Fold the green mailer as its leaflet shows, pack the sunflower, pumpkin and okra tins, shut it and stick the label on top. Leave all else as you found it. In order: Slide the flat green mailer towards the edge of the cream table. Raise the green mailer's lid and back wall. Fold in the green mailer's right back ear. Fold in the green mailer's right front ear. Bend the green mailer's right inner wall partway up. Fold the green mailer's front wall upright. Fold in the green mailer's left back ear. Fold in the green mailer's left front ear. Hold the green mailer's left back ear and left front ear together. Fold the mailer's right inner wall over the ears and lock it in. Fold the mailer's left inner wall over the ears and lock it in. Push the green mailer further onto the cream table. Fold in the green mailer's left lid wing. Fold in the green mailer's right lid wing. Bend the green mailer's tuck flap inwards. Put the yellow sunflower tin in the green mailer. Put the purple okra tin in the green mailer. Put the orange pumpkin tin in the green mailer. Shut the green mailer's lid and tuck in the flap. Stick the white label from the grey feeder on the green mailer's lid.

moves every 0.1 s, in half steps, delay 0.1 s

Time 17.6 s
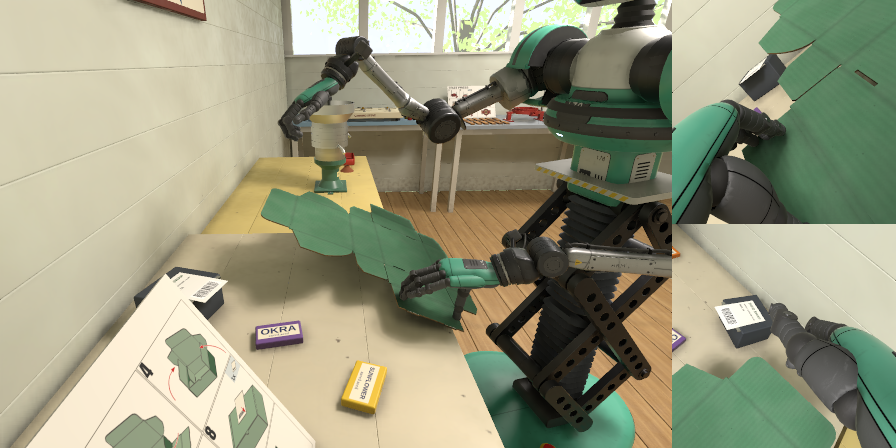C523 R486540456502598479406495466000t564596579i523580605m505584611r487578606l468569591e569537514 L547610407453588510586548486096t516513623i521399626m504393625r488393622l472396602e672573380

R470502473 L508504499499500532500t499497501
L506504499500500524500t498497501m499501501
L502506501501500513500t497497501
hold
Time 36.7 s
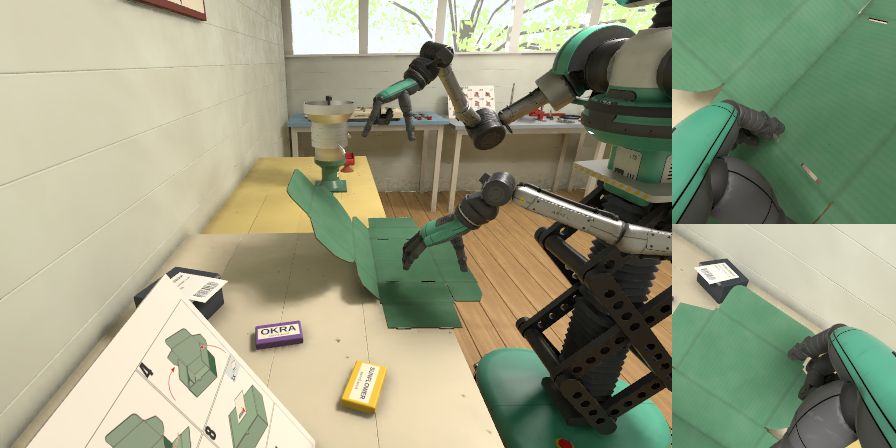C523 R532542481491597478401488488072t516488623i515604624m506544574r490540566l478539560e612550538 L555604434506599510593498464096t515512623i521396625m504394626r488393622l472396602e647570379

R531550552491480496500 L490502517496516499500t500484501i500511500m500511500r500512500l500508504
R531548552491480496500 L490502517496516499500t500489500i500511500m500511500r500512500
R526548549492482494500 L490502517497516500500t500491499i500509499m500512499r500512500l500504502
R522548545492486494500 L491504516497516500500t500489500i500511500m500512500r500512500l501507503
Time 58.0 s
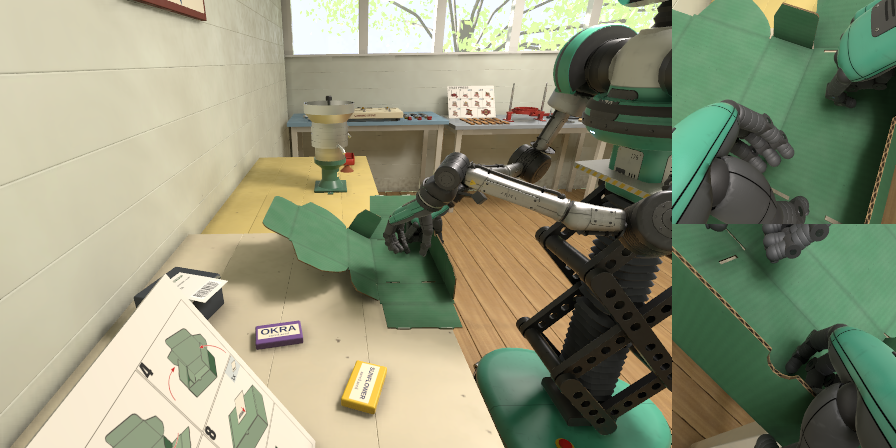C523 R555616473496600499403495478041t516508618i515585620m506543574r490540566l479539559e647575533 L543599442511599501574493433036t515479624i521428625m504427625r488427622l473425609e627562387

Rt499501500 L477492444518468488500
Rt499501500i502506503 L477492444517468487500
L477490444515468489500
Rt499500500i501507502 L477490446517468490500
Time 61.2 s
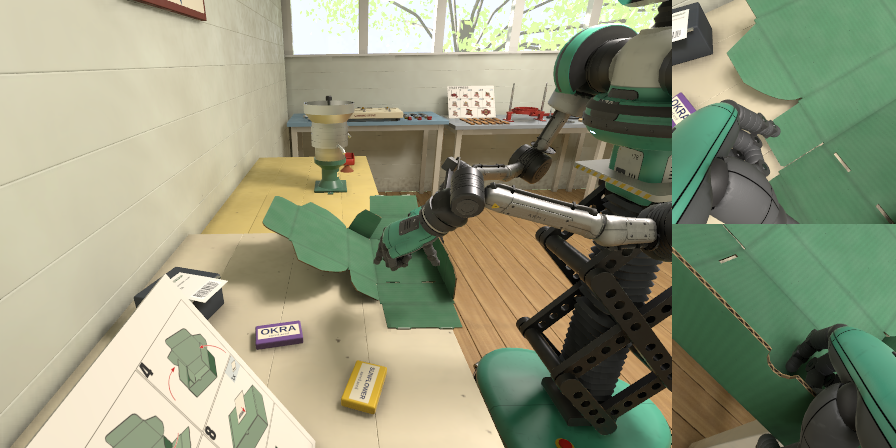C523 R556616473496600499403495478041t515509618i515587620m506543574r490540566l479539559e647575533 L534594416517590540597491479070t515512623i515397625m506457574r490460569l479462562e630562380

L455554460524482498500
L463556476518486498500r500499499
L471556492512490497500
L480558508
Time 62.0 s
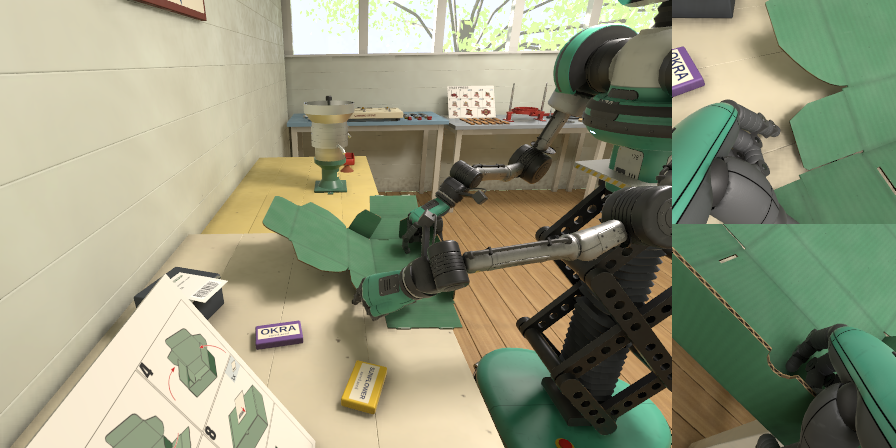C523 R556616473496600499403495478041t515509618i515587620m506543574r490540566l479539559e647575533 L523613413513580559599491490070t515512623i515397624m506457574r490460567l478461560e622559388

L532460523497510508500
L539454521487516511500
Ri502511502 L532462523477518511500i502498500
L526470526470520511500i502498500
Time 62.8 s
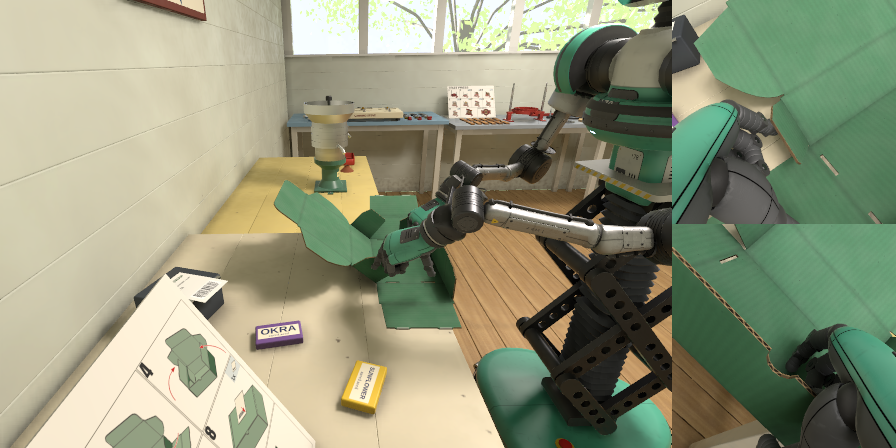C523 R556616473495600499403495478041t514509618i515587620m506543574r490540566l479539559e647575533 L535601425509594533596501473071t515512623i515395624m506457574r490460567l478461560e634566383

L481512563471524509500
Rt500499500 L473526562471522506500
L469536557469518502500
Ri502511501 L473544547475512497500
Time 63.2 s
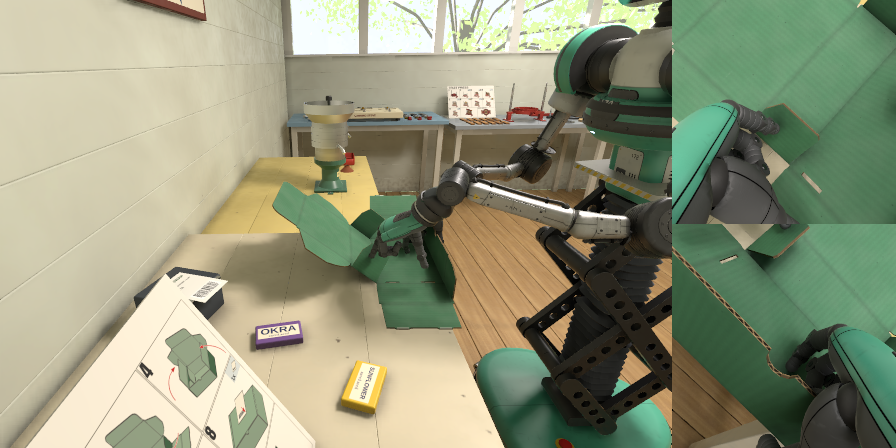C523 R556616473495600499403495478042t514509618i515587621m506543574r490540566l479539559e647575533 L533602436505599509591499459071t515512623i516394624m506457574r490460567l478461560e628564389

L477546535483506493500i500499500
Rt500501500 L486510509i499500500
L496466482500500503500
L517442466507498507500
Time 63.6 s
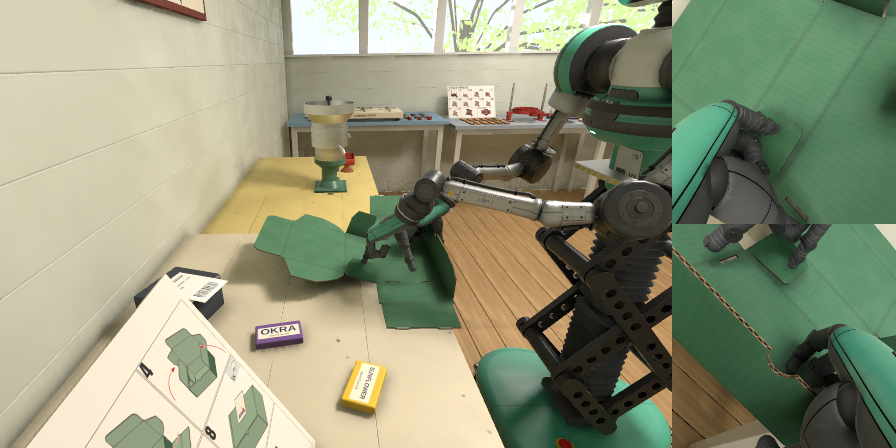C523 R556616473495600498403495478042t515508618i515587620m506543574r490540566l479539559e647575533 L530608443508600496588491454071t515512623i516394624m506457574r490460567l478461560e621561397

L544448463509498504500
L567456465512498501500
L579462466511496498500
Ri502511500 L585470465512496497500
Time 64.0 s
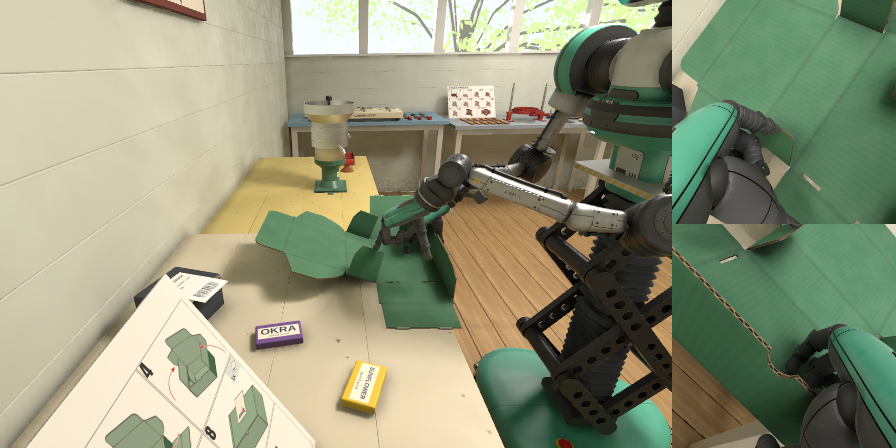C523 R556616473495600499403495478042t515509618i515587620m506543574r490540566l479539559e647575533 L539596436503600502589498455071t515512623i515394624m506457574r490460567l478461560e630564386

L586474463512496497500
Ri502510500 L587484459511496495500
Ri502510501 L586494453512496494500
L584502449512498494500
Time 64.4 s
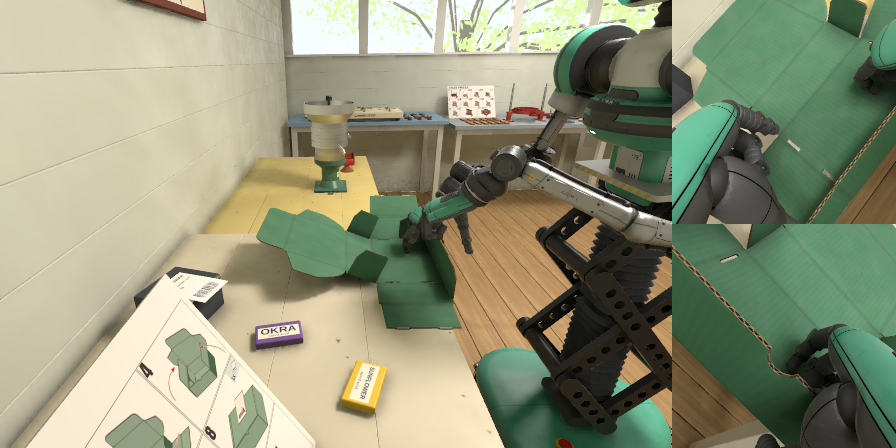C523 R556616473496600499403495478042t515509618i515588619m506543574r490540566l479539559e647575533 L558590429504599510591501458071t515512623i515394624m506457574r490460567l478461560e647567374

L582508448510498493500
L570522454507498493500
Ri502509502 L553538464506498495500
L530558479504498495500
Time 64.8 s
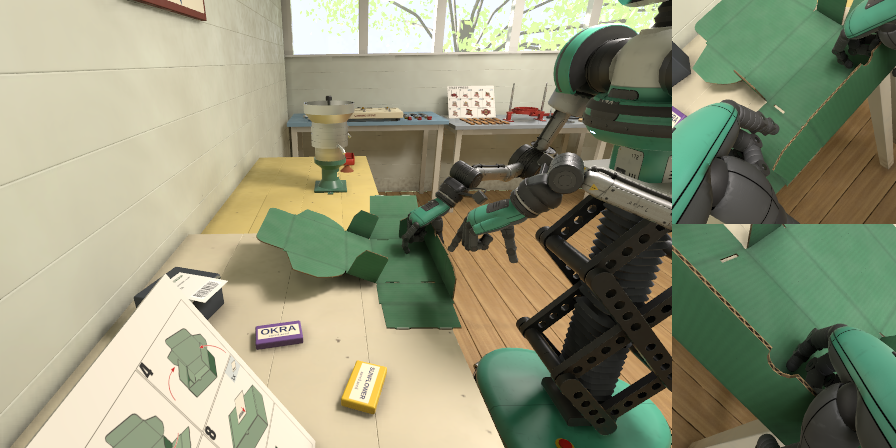C523 R556616473496600499403496478042t515509618i515588619m506543574r490540566l479539559e647575533 L575591419506598517592501460071t515512623i515394624m506457574r490460567l478461560e666564364

L507574490
L470556501496500492500
Ri502509502 L437520509489500487500
L419494523483500483500
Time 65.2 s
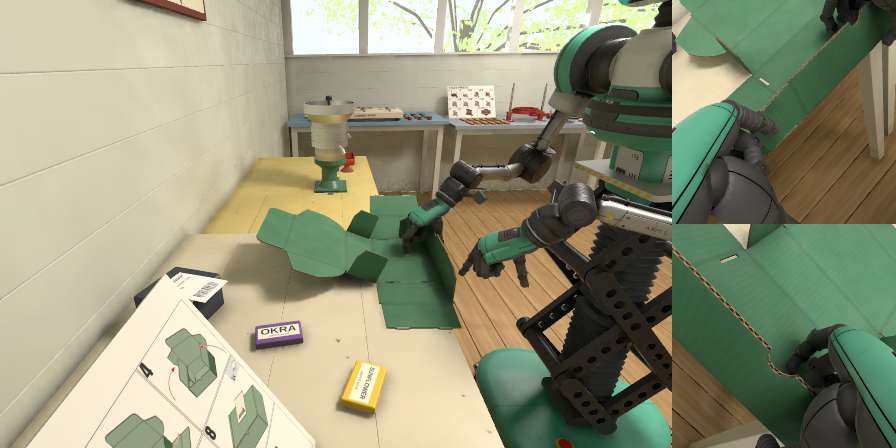C523 R556616473496600499403495478042t515509618i515588620m506543574r490540566l479539559e647575533 L578603417509598518592498460071t515512623i515394624m506457574r490460567l478461560e671565364

L423490538480500480500
L439488554478498479500
Ri502508501 L456488567476496478500
L478486575475494480500
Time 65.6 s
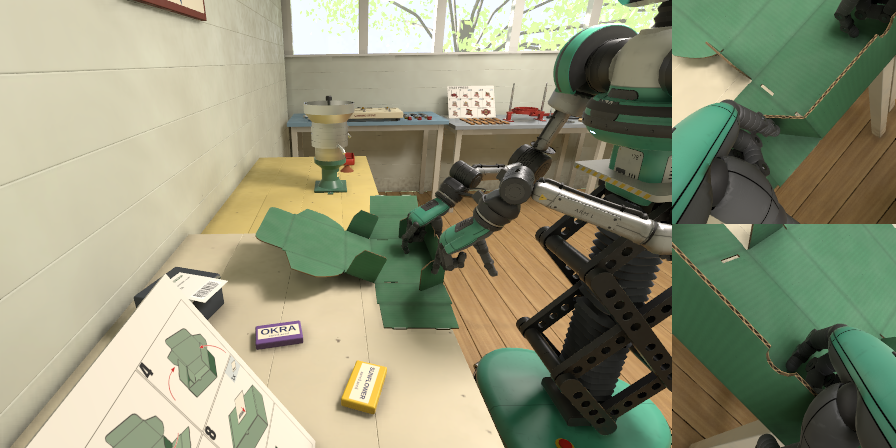C523 R555616473495600499403495478042t515509618i515588620m506543574r490540566l479539559e647575533 L565602424523597504591480462070t515512623i515396624m506457574r490460567l478461560e647567373

Rt501500500i502507501 L495488575476492482500i500497499
L513490564482490484500
L526494549489490487500
L535498540494490488500
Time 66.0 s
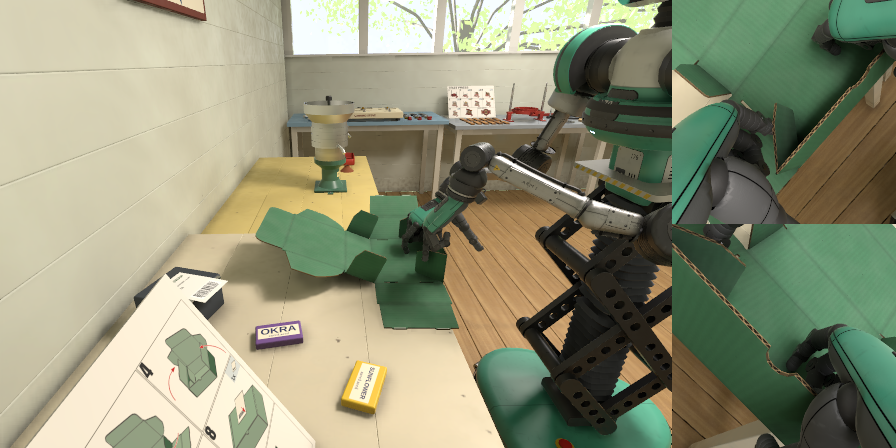C523 R555616473495600498403495478042t516509618i515588620m506543574r490540566l479539559e647575533 L564598438536593490589463473072t515512623i514393623m506457574r490460567l478461560e633566386

Rt499500500 L535498533497492490500i501500500
Ri502506502 L503496507502496501500
L463492473507502515500i501502501
Ri501505502 L452480458515500521500i501503501
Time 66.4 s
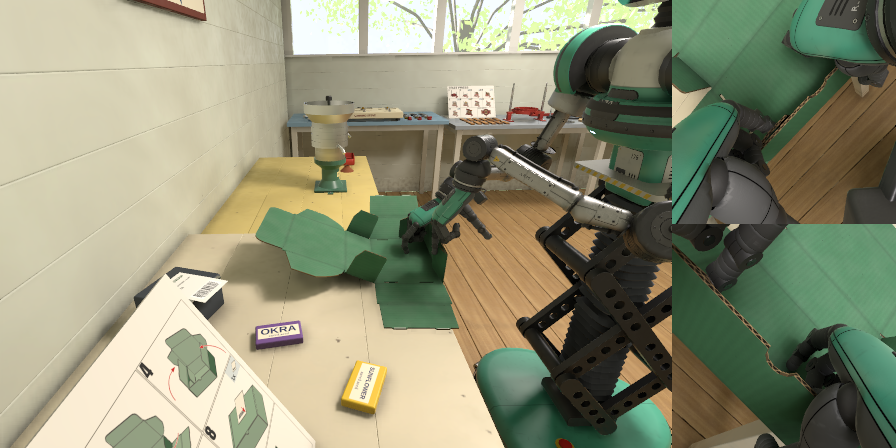C523 R556616473495600498403495478042t516509618i515589620m506543574r490540566l479539559e647575533 L571597444540591490589459479072t515512623i515392623m506457574r490460567l478461560e633567389

L465468460524494522500i501503501
Ri501505502 L469468471530488517500
L462474477533486509500i499500500
L449484485533484502500i499499500
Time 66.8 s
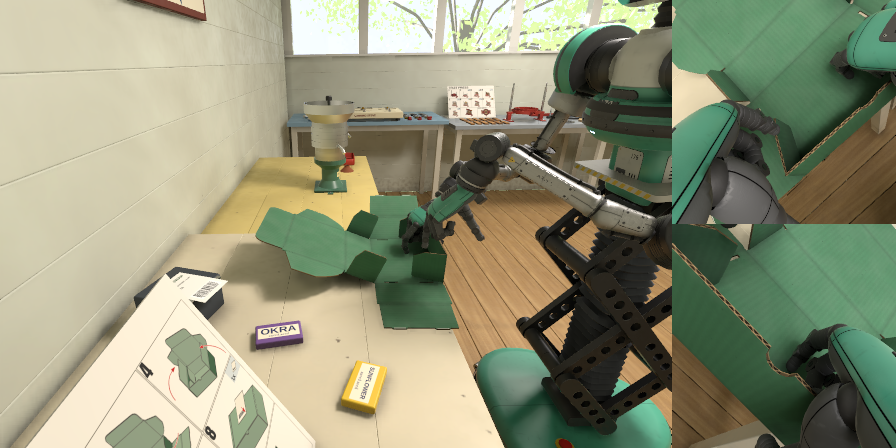C523 R555616473495600498403495478042t515509618i515588620m506543574r490540566l479539559e647575533 L563591437526596506594476477071t515512623i516395624m506457574r490460567l478461560e638567383

Ri502504501 L438494490535482496500
Rt499499500 L431502492535482493500
L430504494535484493500
L430502494535484493500
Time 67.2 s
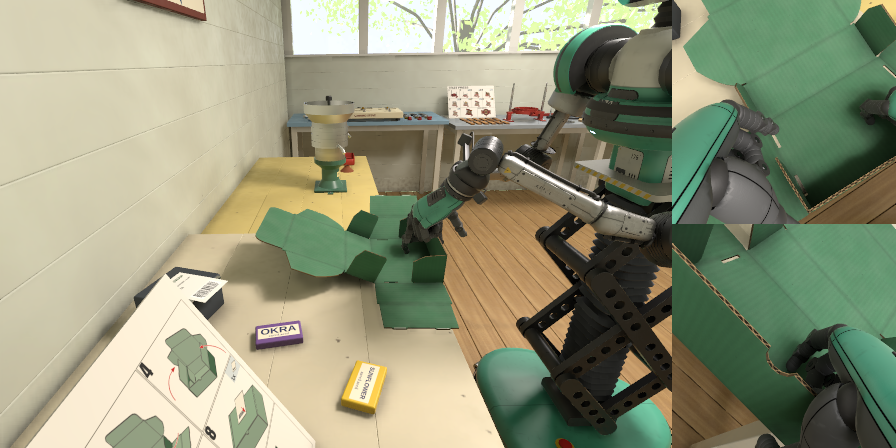C523 R555616473495600498403495478042t515508618i515588620m506543574r490540566l479539559e647575533 L551588435525591533596480483071t515512623i515394624m506457574r490460567l478461560e636567385

Ri502504502 L430502494535482493500
Rt500501500i502503502 L432504495535482493500
L434504496536482494500
L432504495536482494500
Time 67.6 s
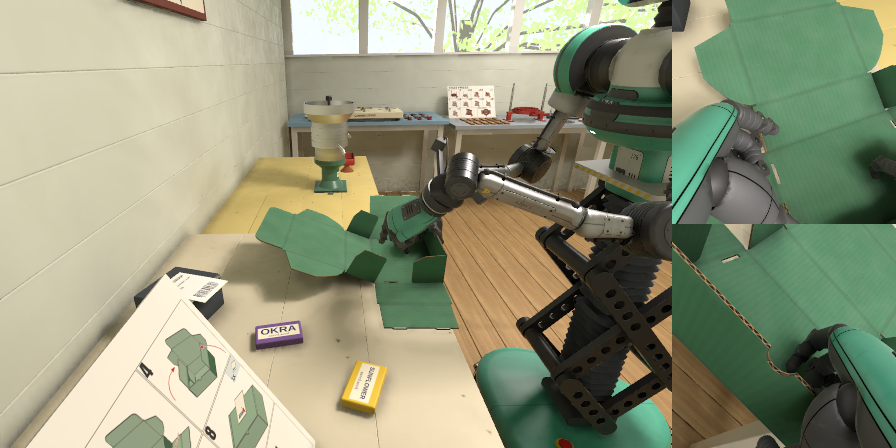C523 R555616473495600498403495478043t515508618i515588620m506543574r490540566l479539559e647575533 L538588435524578558597478489071t515512623i515394624m506457574r490460567l478461560e630566390

L432506495535482493500
L438510497532484493500e466476510
L441514499528486496500e467472501
L456530500520488497500e474476498
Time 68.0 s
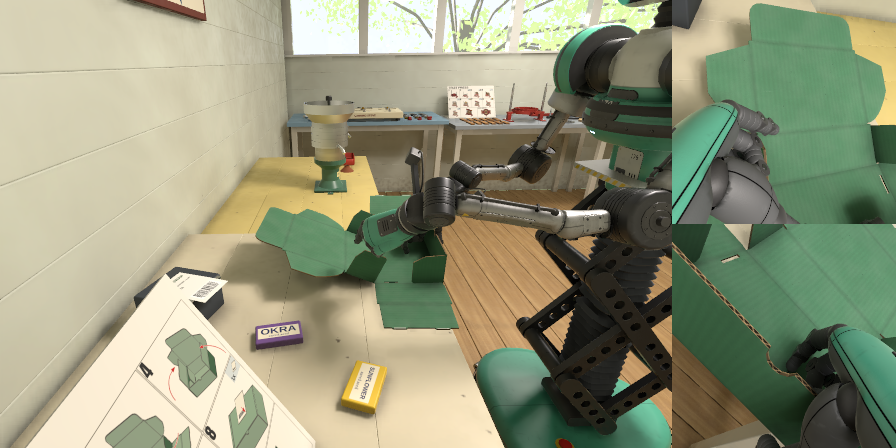C523 R555616473495600498403495478042t515509618i515587620m506543574r490540566l479539559e647575533 L525587436519559578597475495071t515512623i515394624m506457574r490460567l478461560e622561394

Ri501503502 L471548506511492498500e483486507
L485542507
Rt501500500i502503502 L492522504
hold
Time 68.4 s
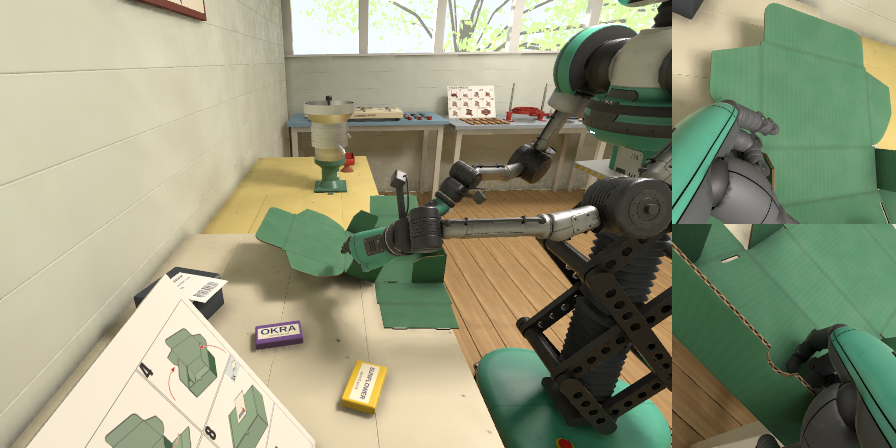C523 R555616473495600498403495478042t515509618i515587620m506543574r490540566l479539559e647575533 L518594437516551585597474498071t515512623i515394624m506457574r490460567l478461560e618557395

R505534504504500488500i502502502
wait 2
Rt499500500 L496504499501500498500
L496514502
L493538507
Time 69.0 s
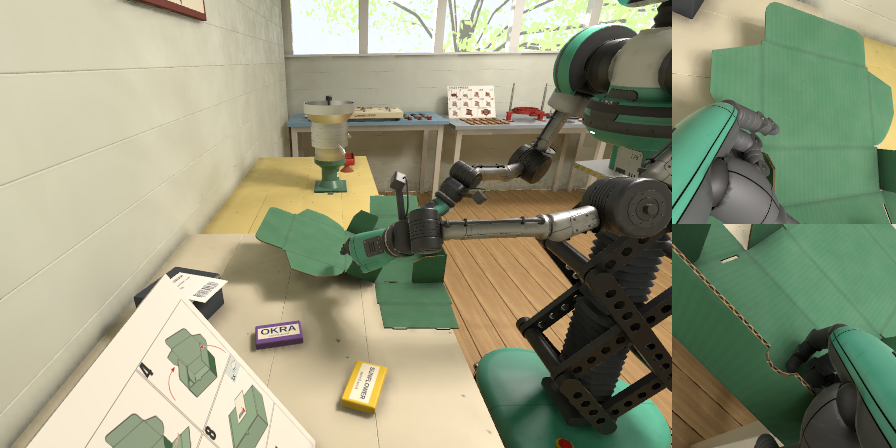C523 R555616473495600498403495478042t516508618i515587620m506543574r490540566l479539559e647575533 L518594437515551585597474498071t515512623i515394624m506457574r490460567l478461560e618557395

L492550511
L494534508
L494514501
hold
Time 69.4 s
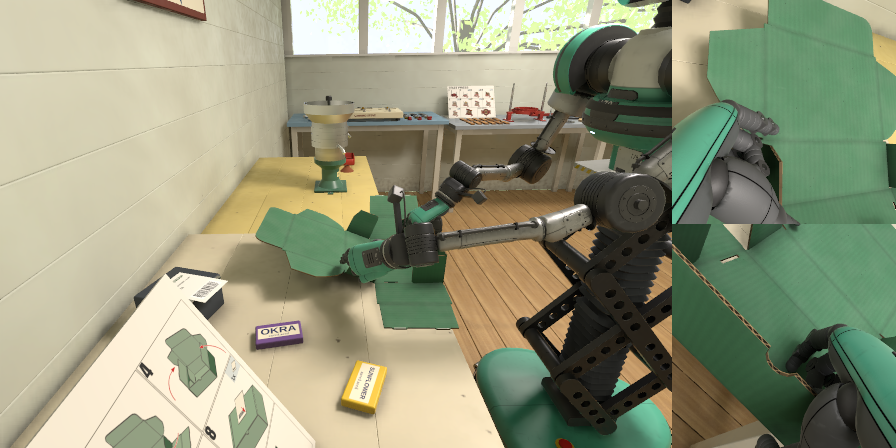C523 R555616473495600498403495478042t515508618i515587620m506543574r490540566l479539559e647575533 L518601438516550585597474498071t515512623i515394624m506457574r490460567l478461560e616556398

Ri501501502
L500504500504500498500
L510508497515498493500
L520506497526494492500
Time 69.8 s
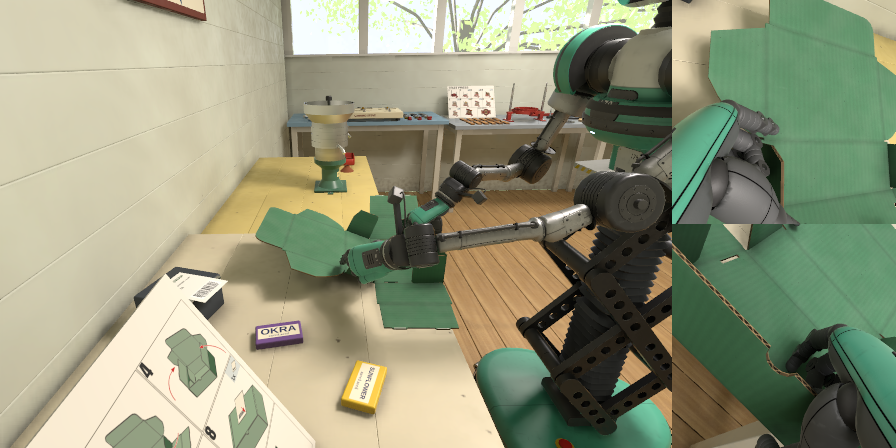C523 R555616473495600498403495478042t515508618i515587620m506543574r490540566l479539559e647575533 L518601438516550585596474498071t515512623i515394624m506457574r490460567l478461560e616556398

L524498498532492496500
L528490498535490503500
L531492498536490509500
L534496500535492513500
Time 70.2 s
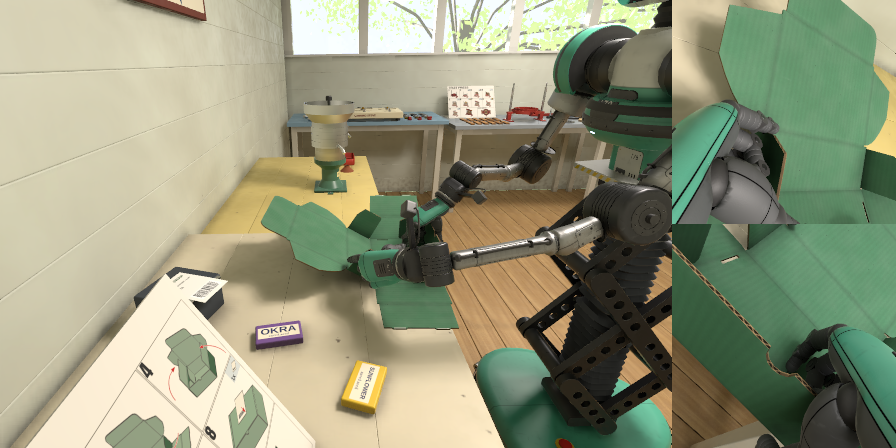C523 R555616473495600498403495478042t515508618i515587620m506543574r490540566l479539559e647575533 L523599438511530595596473497072t515512623i516393623m506457574r490460567l478461560e623562398

L537500500532494518500i499502501
L540504499525496520500
L543508499515498521500e546526501
L544512497507500517500i498502501e547524490
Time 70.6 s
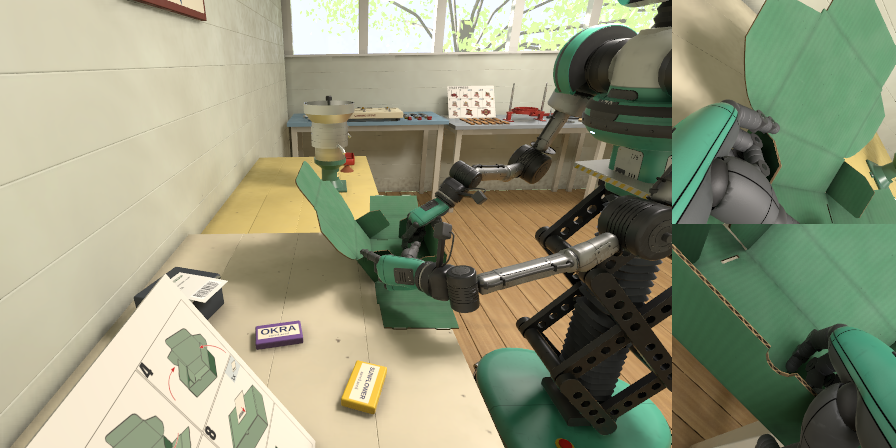C523 R555616473495600498403495478042t515508618i515587620m506543574r490540566l479539559e647575533 L531597438504510599599486497072t515512623i516394624m506457574r490460567l478461560e633570401

L544516497502500514500e546520484
L537518500502500511500e538514485
L519516501i498501500e518506488
L503514502i498500500e503500492
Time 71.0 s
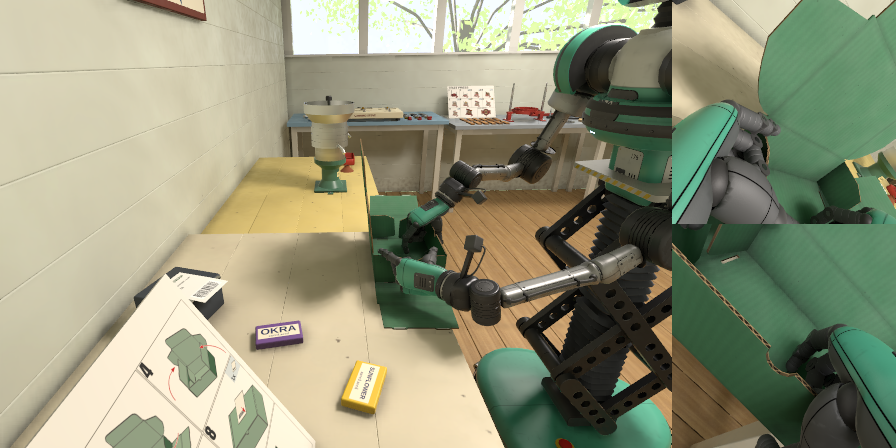C523 R555616473495600498403495478042t515508618i515587620m506543574r490540566l479539559e647575533 L541599438503507600600499497070t515512623i516396624m506457574r490460567l478461560e642574399

Ri501500502 Le499500494
L497510500i498498499
Lt498502499
Lt497502499i497498499
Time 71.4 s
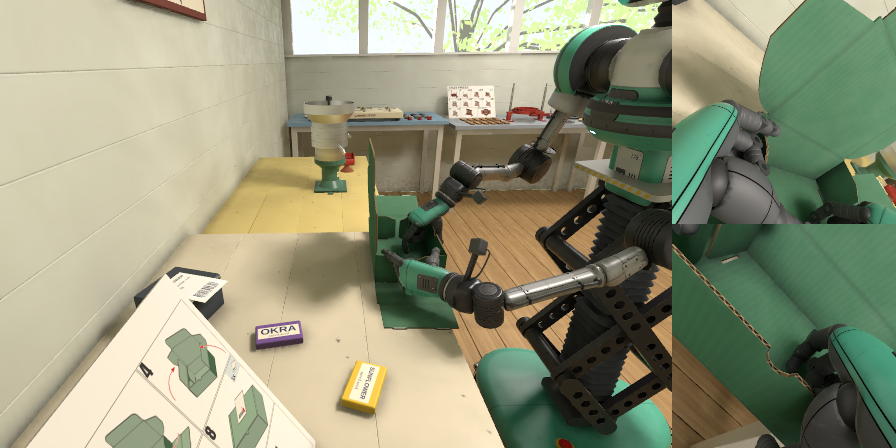C523 R555616473495600498403495478042t515508618i515587620m506543574r490540566l479539559e647575533 L541599438503507600600500497069t517511623i516396624m506457574r490460567l478461560e643574397

Li497498499
L496510502500502497500t496502499
Lt496502499
Ri502499501 Lt496503499
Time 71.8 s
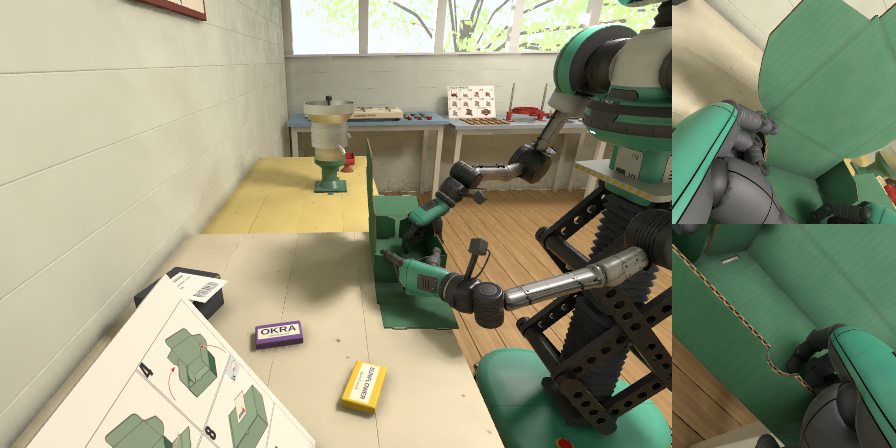C523 R555616473495600498403495478042t515508618i515587620m506543574r490540566l479539559e647575533 L541599438503507600600500497070t517511623i516394624m506457574r490460567l478461560e643574397

Lt496503499
hold
L497512500t496502499
L499516502t496501499
L500518500t495501499e501500491
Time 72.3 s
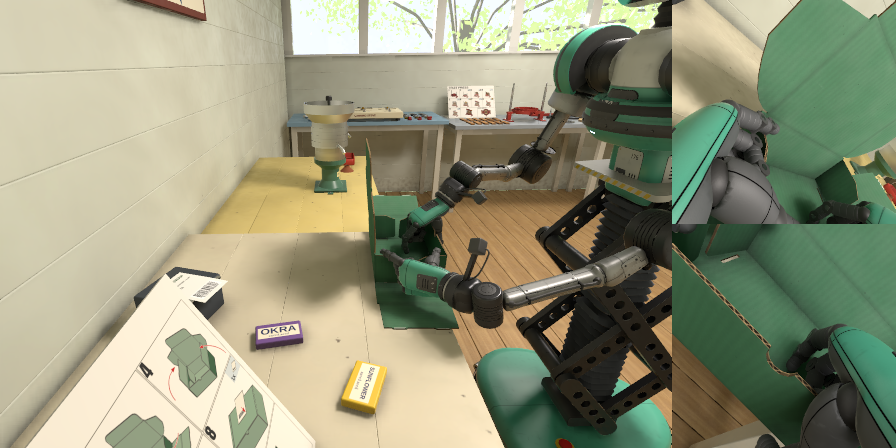C523 R555616473495600498403495478042t515508618i515588620m506543574r490540566l479539559e647575533 L541599438503507600600500497072t516513623i516394624m506457574r490460567l478461560e643574397

R503532502 L500520500e501498488
R503522502i501498502 Lt494501499i496500499e500500493
R503510502
R500498503 Lt492502499i495499499
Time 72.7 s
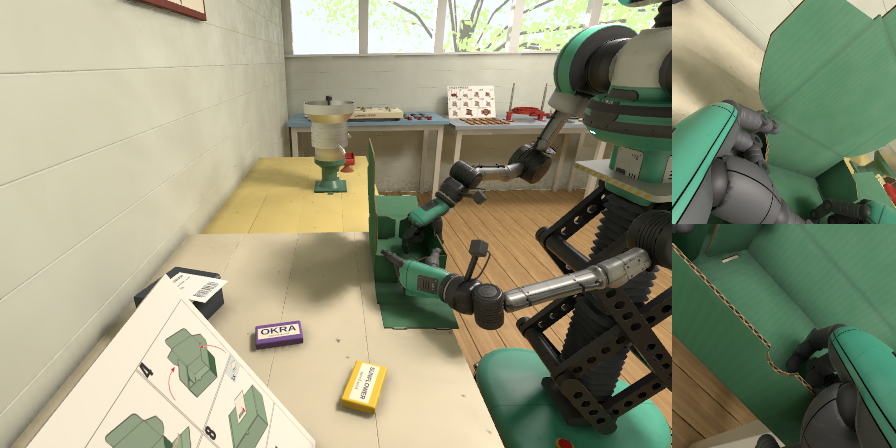C523 R556616473496600499402496478043t515508618i515588620m506543574r490540566l479539559e647575532 L542600438504507600600500496071t518512623i517395624m506457574r490460567l478461560e643574396

R500484503i501496502 L499518502t491501499i494498499
R504454501t500499501i501496501
R510420500i499499499 Lt489500499i493499498
R509402504t500499501i499501498
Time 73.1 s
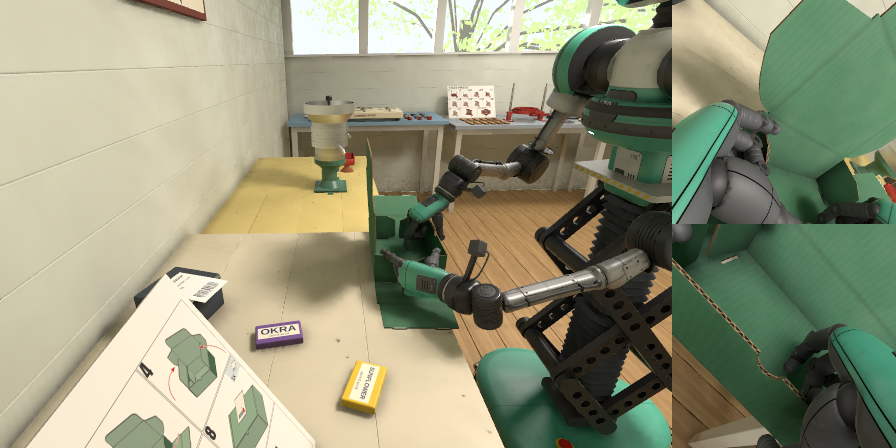C523 R557611473500600500402500478041t515508618i516585622m506543574r490540566l479539559e645575533 L541600438504507600600500496072t518513623i517395624m506457574r490460567l478461560e643574396

R507396510 Lt488499499
R502402521 Li494496498
R500416534500498497500 Lt488499499
R495442561501496498500 Lt488499499i494494497
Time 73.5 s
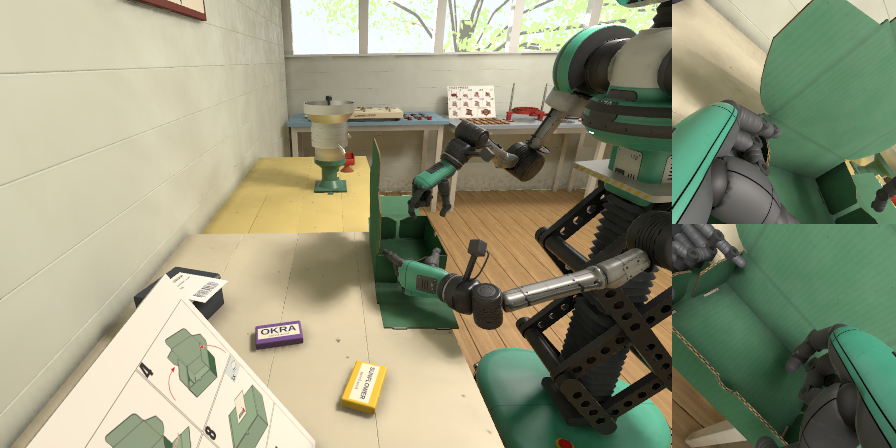C523 R559590476500600500402500478043t515507619i515586620m506543574r490540566l479539559e641573533 L541600438504506600600500496070t517513623i515398625m506457574r490460567l478461560e643574395

R492470586501494498500e505486558 Li494494497
R489486601500492500500 Lt488500499
R487492607498492499500 Li494496497
R487494609500492497500 Lt487499499
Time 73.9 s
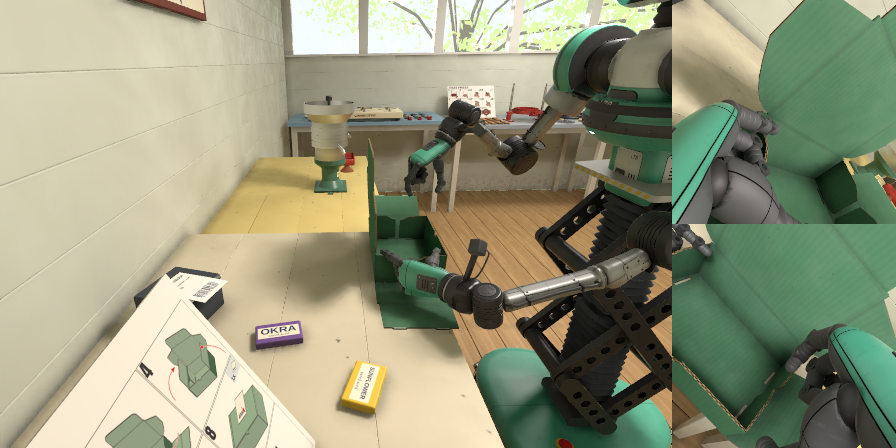C523 R558581492500600500403500474043t515507619i515586620m506543574r490540566l479539559e642570544 L541599438504507600600500496072t517513623i515394624m506457574r490460567l478461560e643574395

R486494608501492498500
R486494608500492500500
R488494605500492500500
R492496573 Lt487501498i494495497
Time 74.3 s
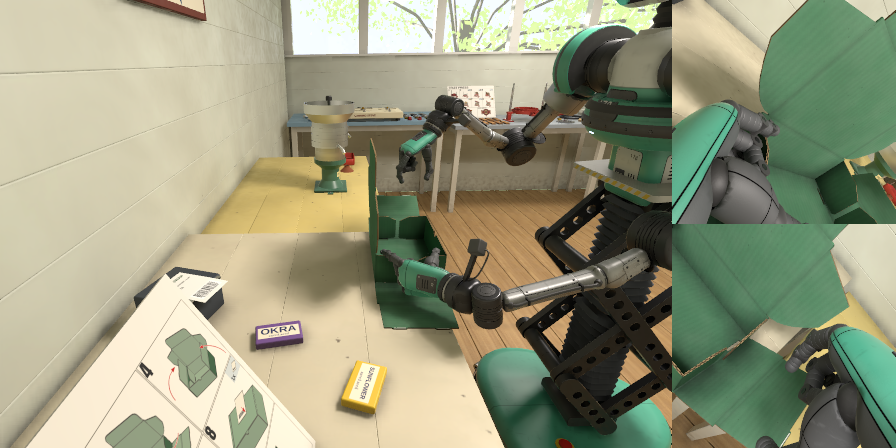C523 R556579515500600500405500468043t515507619i515586620m506543574r490540566l479539559e647566556 L541599438504507600600500496070t516511623i515396624m506457574r490460567l478461560e643574395

hold
R496502502 Lt487501498
R497500498 Li494495497
Li494495497
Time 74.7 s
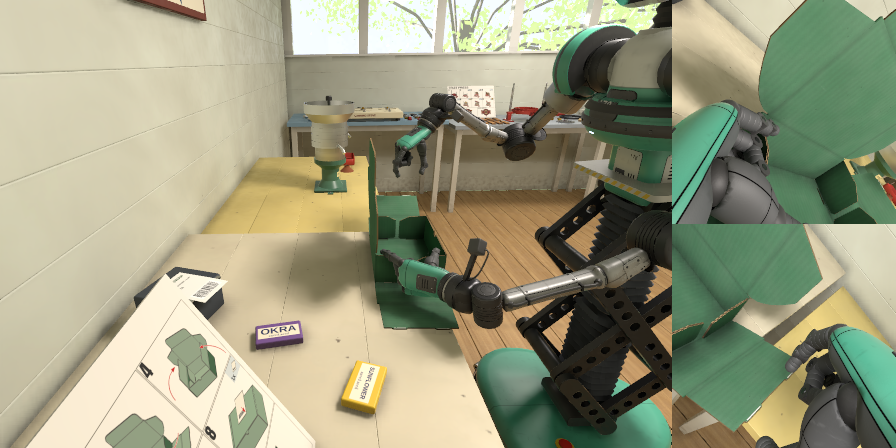C523 R555578524500600500406500466043t515507619i515586620m506543574r490540566l479539559e649564561 L541599438504507600600500496070t516511623i515395624m506457574r490460567l478461560e643574395

hold
hold
hold
Lt487502498
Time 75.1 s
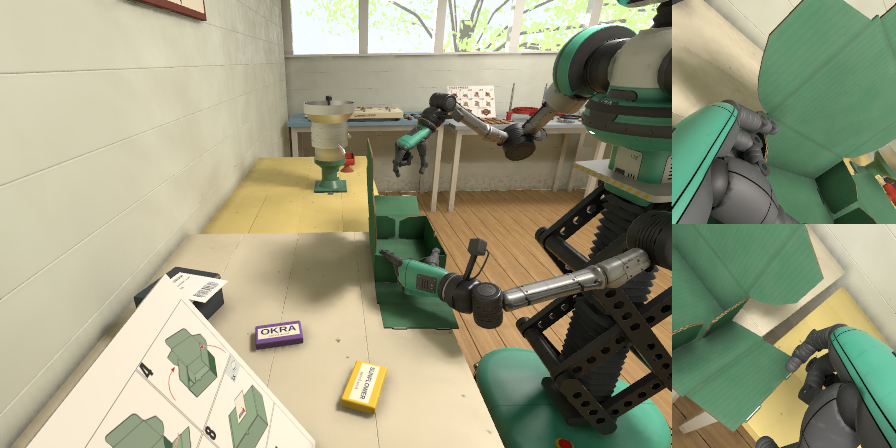C523 R555578525500600500406500466043t515507619i515586620m506543574r490540566l479539559e649564561 L541599438504507600600500496071t515512623i515393623m506457574r490460567l478461560e643574395

Rt501498501i501503502m500500504
Rt501492504i503510505m499502521 Li495497498
Rt501486504i505515504m499523542 Lt486502497
Rt497485502i506511502m500555544
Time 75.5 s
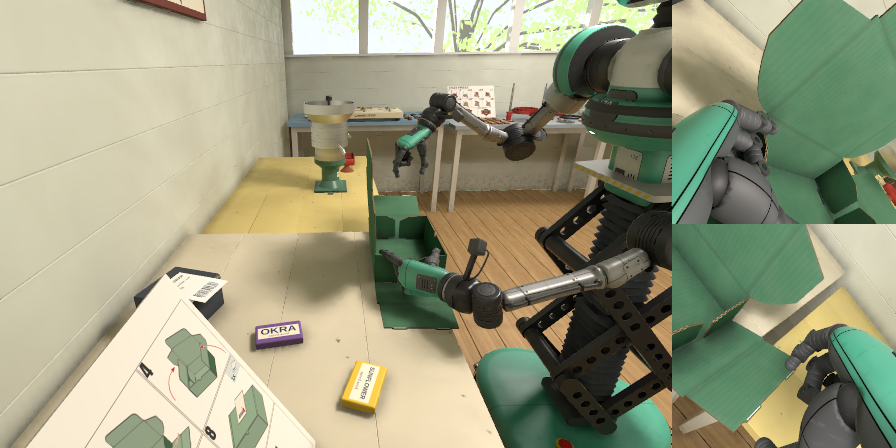C523 R555578524500600500406500466048t515504621i516591623m506543581r490540566l479539559e649564561 L541599438504507600600500496072t515512623i515393623m506457574r490460567l478461560e643574395

Rt502490500i506508499m501553528
Rt500494499m501537509 Lt487500498i494499499
Rm501518500 Lt486499498i494500499
hold
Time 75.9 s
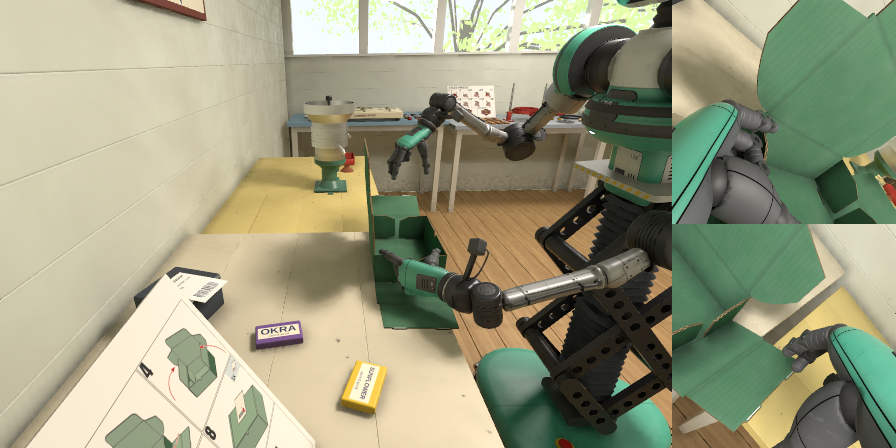C523 R555578524500600500406500466096t516489623i523604624m506598626r490540566l479539559e649564561 L541599438504507600600500496073t514513622i515392623m506457574r490460567l478461560e643574395

Ri500501500 Lt487500498i494500499
hold
Lt487499498
Li494500499
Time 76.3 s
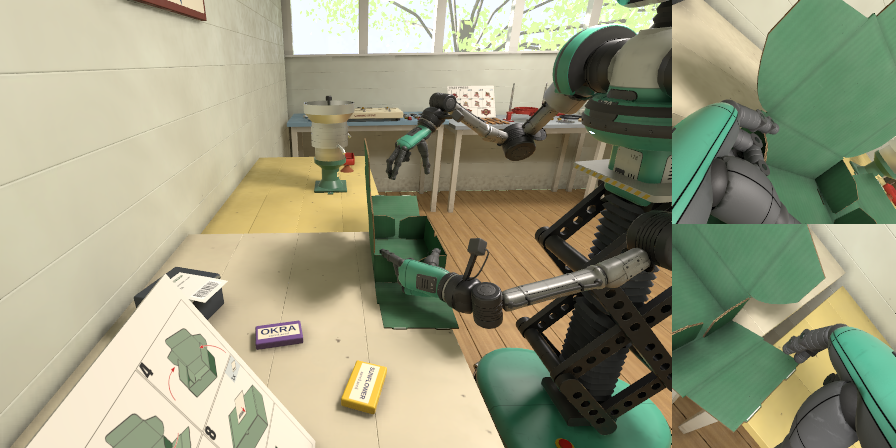C523 R555578524500600500406500466096t515488623i524606624m506606625r490540566l479539559e649564561 L541599438504507600600500496072t515513623i515394623m506457574r490460567l478461560e643574395

hold
R497502500500498500500t500509502i500492502m500497501
R496506505t500515502i500487502m500491501 L503522500t488500498
R496510512500498500500t500517501i500485501m500488500
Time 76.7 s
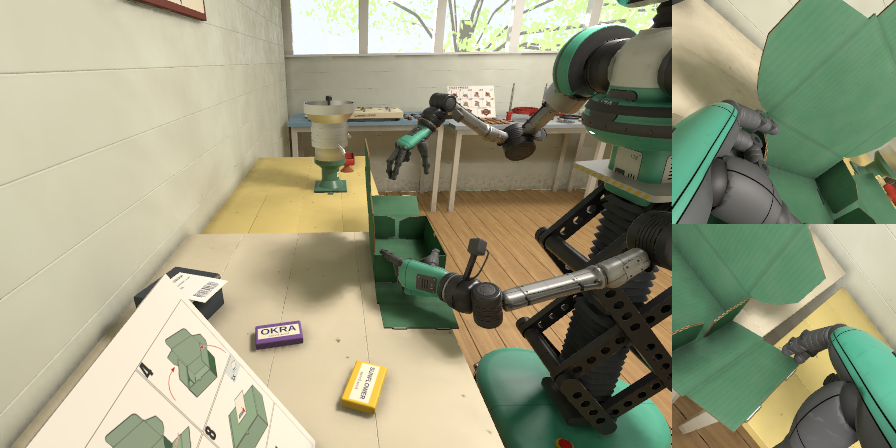C523 R555578525500600500406500466096t515492624i524602625m506605626r490540566l479539559e649564561 L541599438504507600600500496071t514512623i515394624m506457574r490460567l478461560e643574395

R495512516500498500500t500512500i500489500m500489499 Lt489501498
R495512516500498500500t500504500i500491500m500489500 Lt490502498
R495514516501496498500t500504500i500496500m500490500 Lt491502498
R497512518i500497500m500495500 L503522500
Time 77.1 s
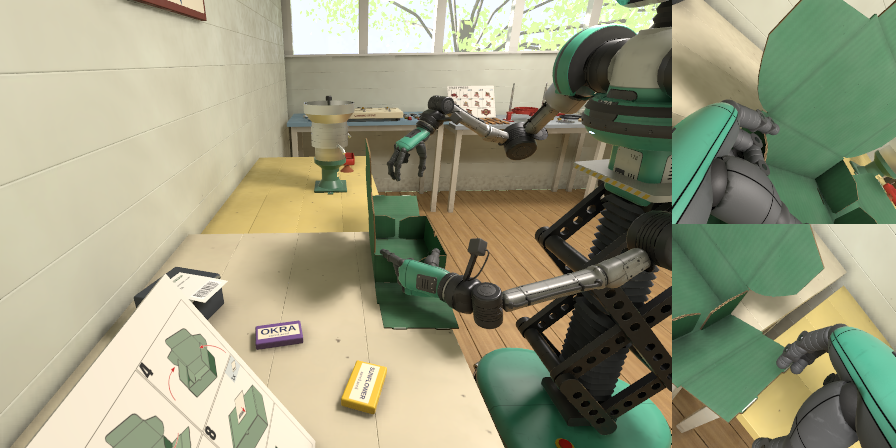C523 R555580528500600500407500464067t515506624i524586626m506590625r490540566l479539559e650564562 L541599438504507600600500496071t515512623i515394624m506457574r490460567l478461560e643574395

R497512518500498500500t500502500i500501500m500500499 Lt491501499
R497512515500498500500t500508500i500497500m500498500r500500499
R497512515t500501500i500499500r500499500 L502520501500500497500t492501499
R495512516500498500500t500506500i500497500m500496500r500500499 L502520501
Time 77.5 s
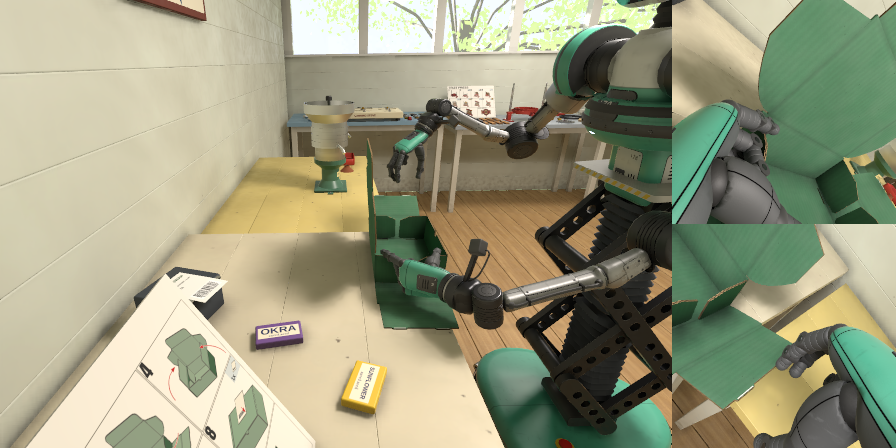C523 R555583532500600500407500462059t515512624i524584626m506586625r490540566l479539559e652563563 L541599438504507600600500496072t517513623i515394624m506457574r490460567l478461560e643574395

R497516515500496500500t500497500i500500499m500499500r500500501 Li494500499
R498520513 Lt490500499
R497532510500496500500i500501500 Lt490499499i494501499
R496544505500496500500 Li494501499
